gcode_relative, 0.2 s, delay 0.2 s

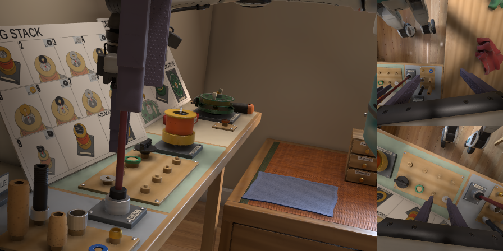R 554 -130 82, -1 0 -100, -5 100 0, 44. L 454 238 265, 0 0 -100, 0 100 0, 128. Base. Camera 355 807 380, 8 -96 -26, -99 -11 10

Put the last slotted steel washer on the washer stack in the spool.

T1 G91 G1 X1.5 Y4.0 Z-12.4
